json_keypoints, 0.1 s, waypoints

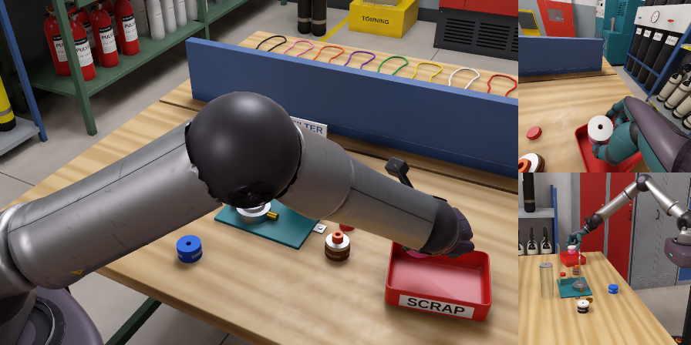R 661 -239 99, 18 47 -87, 93 -37 -1, 27, tips 15 17 124, 15 74 126, 7 44 64, -10 42 57, -22 41 52. Base. Camera -23 -532 762, 58 57 -59, 68 -73 -5
{"arm": {"points": [639.0, -295.3, 203.3, 639.0, -230.7, 99.5, 682.6, -248.2, 99.3], "thumb": [14.8, 17.4, 124.4], "index": [14.9, 74.4, 125.6], "middle": [6.7, 44.4, 64.0], "ring": [-10.3, 41.8, 57.4], "little": [-21.7, 41.3, 51.8]}, "base": [0.0, 0.0, 0.000]}

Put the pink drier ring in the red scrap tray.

{"arm": {"points": [639.2, -309.7, 193.7, 648.3, -247.9, 90.0, 677.9, -260.5, 90.1], "thumb": [15.7, 25.8, 123.4], "index": [15.7, 66.6, 124.3], "middle": [6.7, 44.5, 64.0], "ring": [-10.5, 42.0, 57.3], "little": [-21.1, 40.5, 52.3]}, "base": [-0.6, 0.0, 0.000]}
